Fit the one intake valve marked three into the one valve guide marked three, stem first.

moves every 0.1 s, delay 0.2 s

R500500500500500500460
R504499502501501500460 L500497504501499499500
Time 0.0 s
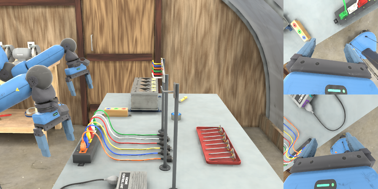C516 R434605460516599504448511415094e351575475 L427597596524597500431516430094e339570591

R510497506503503499460 L499492510502498498500
R519494512507505498500 L499485519504497497500
R528491519511507498500 L499477529507495496500
R537487526515510499460 L499470539509493494500
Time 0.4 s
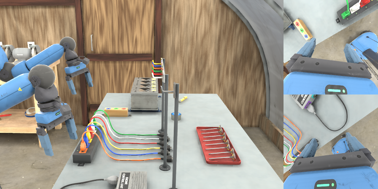C516 R438604462517598508445517418084e355574475 L426593600526596503433521429094e339570592

R545483531518512500462 L499464546510492493500
R548479534520514502500 L498462549511491493500
R547476535520514503500 L498463547511491493500
R546474535521514504500 L498467540510492493500
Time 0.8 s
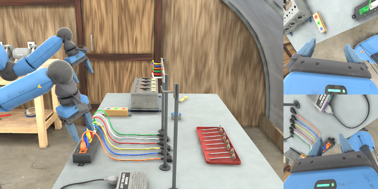C516 R459596477520592532429537440035e370566473 L426577622535591523446540425094e341569595

R545472536521515505500 L497473533508494495500
R544472534520515505500 L497480525506495497500
R541474531519514505500 L498486516504497498500
R536477527517513504500 L499492509502498498500
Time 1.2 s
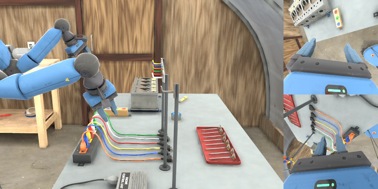C516 R477585490523583552417544465032e386552472 L425567634539585535456550426094e343567599

R529480522513511503500 L500497504501499499500
R521485516510508502500
R514490511507506501500
R508495506504504500500
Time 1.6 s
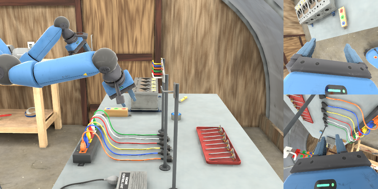C516 R490577500528572564411545488032e395542473 L425565637539584537458552426094e343567600

R503497502
R500499500500500500500
hold
hold
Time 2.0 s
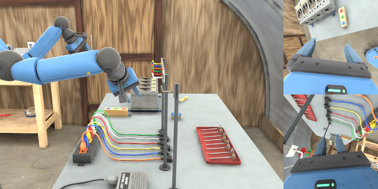C516 R492576501530570565411545493032e396540473 L425565637540584537457552426094e343567600

R500502500 L499501500
R499506500e500506500 L499505500e500506500
R499511500e500513500 L500511500e501512500
R500517500e500518500 L500517500e501518500
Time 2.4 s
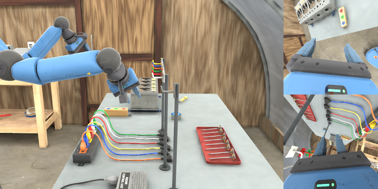C516 R492577501529570565411545493032e396541473 L425566637540584537457552426094e343568600

R501521500e500520500 L500521500e500521500
R500525500e500522500 L500525500e498523499
R500526500e499522500 L500526500e497523499
R499523500e500521500 L500523500e499522499
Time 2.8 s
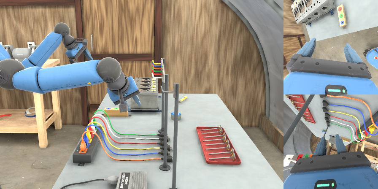C516 R492586501529570565411544493032e396550473 L425575637539584537457552426094e343577600

R499519500e500521500 L499520500e500521500
R500519500e500521500 L499519500e500521500
R500521500e500521500 L500520500e500521500
R500521500e500521500 L500521500e500521500
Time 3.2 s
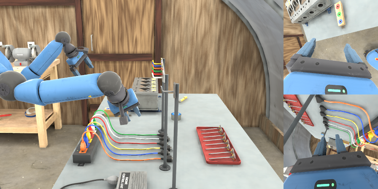C516 R492596501529570565411545493032e396559473 L425585637540584537457552426094e342586599

R500521500e500521500 L500521500e500521500
R500520500e500521500 L500521500e500521500
R499519500e500521500 L500520500e500520500
R499519500e500520500 L499519500e500520500
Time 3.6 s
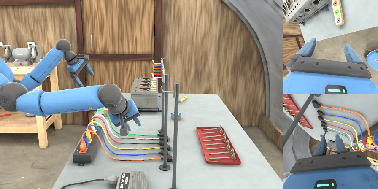C516 R492606501529570565411545493032e396568473 L425595637539584537457552426094e342596599

R500520500e500520500 L499519500e500520500
R500519500e500520500 L499519500e501520500
R500519500e500520500 L500519500e501520500
R500520500e500520500 L500519500e501520500
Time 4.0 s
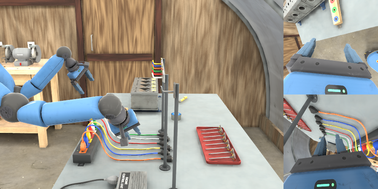C516 R492614501529570565411545493032e396577473 L425603637539584537457552426094e342605599

R500517500e500520500 L500518500e501520500
R499512500e500519500 L500513500e503517501
R499507500e500512500 L500507500e503510501
hold
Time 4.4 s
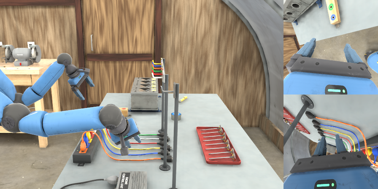C516 R492622501530570565411545493032e396586473 L425611637540584537457552426094e343613600

R500499500
hold
hold
hold
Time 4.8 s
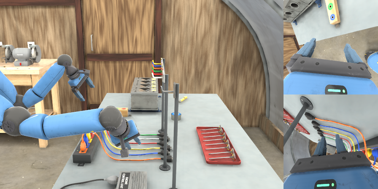C516 R492622501530570565411545493032e396587473 L425611637540584537457552426094e343614600

B500500504
B500500517
L499500500 B500500534
L499500501 B500500548
B500500556
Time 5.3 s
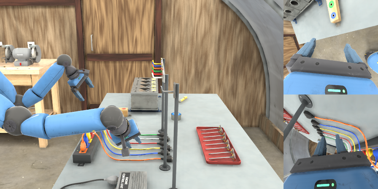C516 R493622508527569567411545490032e399587479 L421611641538584539460553425094e339614602

B500500557
B500500549
B500500534
B500500516
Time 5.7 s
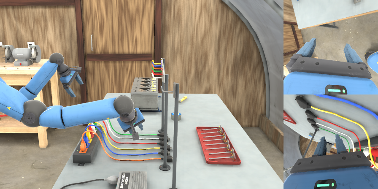C516 R494622543516570570414544475032e406587497 L401612662531584544473552419094e327614610

B501499504
B504498501
B507496502
B510494503
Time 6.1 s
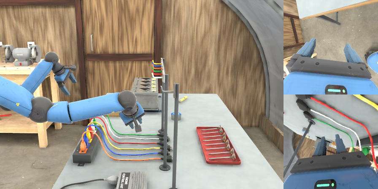C516 R494622551513570570415545471032e407587501 L396611666530584545477552418094e325614611

B513493504
B516492506
B518490506
B521488507
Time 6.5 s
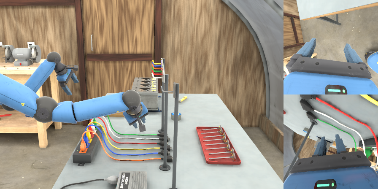C516 R499622554512570571416545470032e414587502 L400611667529584546478552418094e331614611

B523487508
B525486509
B527485510
B530484510
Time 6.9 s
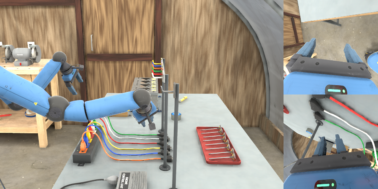C516 R509622558510570571416545468032e426587505 L407611669528584546479552417094e340614611

B531483511
B532483511
B532482511
B533482511
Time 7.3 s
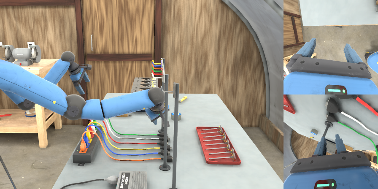C516 R523622565508570571417545466032e442587509 L418611673526584547482552417094e353614613

B533481512
B534482512
B534482512
B533482512
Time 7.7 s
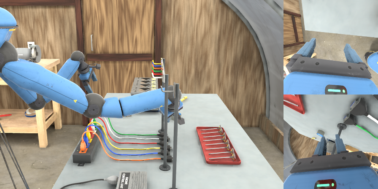C516 R538622573505570571419545463032e460587514 L429611677525584548485552416094e366614614

B532482512
B531483511
B530483510
B529484510
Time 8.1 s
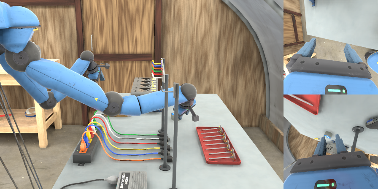C516 R553623581503570572420544460032e476587519 L441611681523584549488552416094e380614617

B527485510
B525486509
B523488508
B520489507
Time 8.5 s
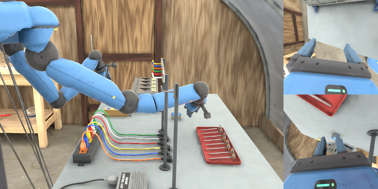C516 R566623589501570572421544457032e490587524 L450612685521584550491552415094e391614619

B517490506
B515491505
R499499499 B513493504
B510495504
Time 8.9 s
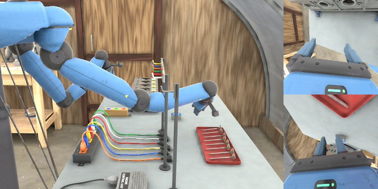C516 R574622594499570572422544456032e500587528 L457611688520584550492552415094e398614620

B506497503
B503498501
hold
hold
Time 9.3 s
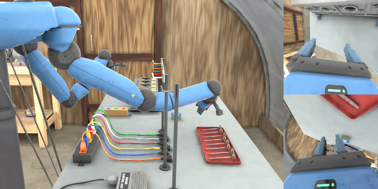C516 R578623597498570572422544455032e503587529 L460612690520584550493552415094e401614621

hold
hold
hold
R500500495498498499500
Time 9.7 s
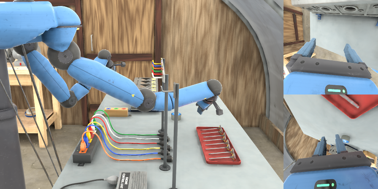C516 R578622596499570572423545455032e503587529 L459611690520584550493552415094e401614621

R500501487495496497500
R502502478492493494500
R502504470488490492500
R503504461484487490500
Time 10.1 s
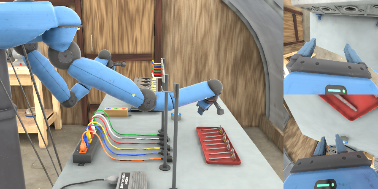C516 R578623593498573568426544450032e504587528 L459611690520584550493552415094e401614621

R504505455482485489500
R504504453481483489500
R504504452481483489500
R504503452481483489500
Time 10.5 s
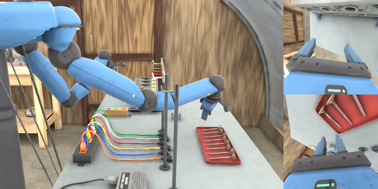C516 R579625575498588548445539426032e504586526 L459611690520584550493552415094e401614621

R504503452480482490500
R505502454481483491500
R505501457483485491500
R504501464485487493500
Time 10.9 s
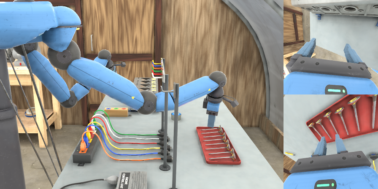C516 R581626554503598521473521406032e503589523 L459611690520584550493552415094e401614621

R503501471488490494500
R503500480492493496500
R501500487494495498500
R501500493
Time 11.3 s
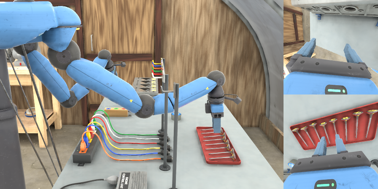C516 R583627540511599503491504400032e501592521 L459611690520584550493552415094e401614621

R500500498
hold
R500499500500500499500
hold
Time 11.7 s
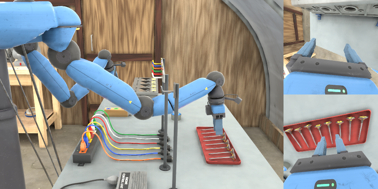C516 R583627537512599499494500400032e501592521 L459611690520584550493552415094e401614621

R499500500
hold
hold
R501505501500500500484
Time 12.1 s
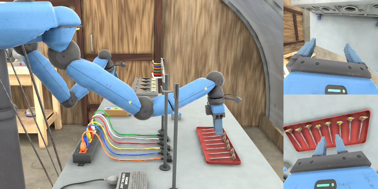C516 R583627537513599499494500400032e501593521 L459611690520584550493552415094e401614621

R502512501
R503519501
R503522501
R503521501
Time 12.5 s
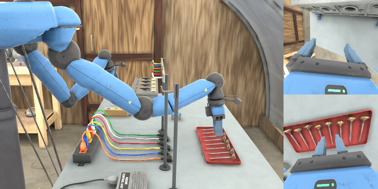C516 R583631538513599499494500400031e500593521 L459611690520584550493552415094e401614621

R503518501
R502515500
R501512500
R501508500
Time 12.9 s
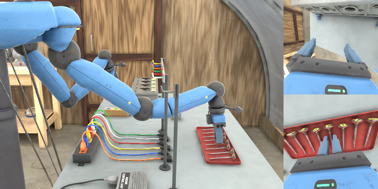C516 R585639538513599499494500400016e500594521 L459611690520584550493552415094e401614621

R501505500
hold
hold
R500500500500500500484
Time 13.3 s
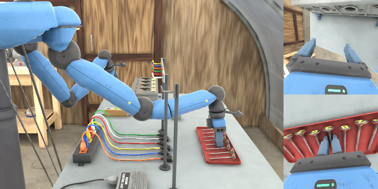C516 R585643538513599499494500400016e500594521 L459611690520584550493552415094e401614621

hold
hold
hold
hold
hold
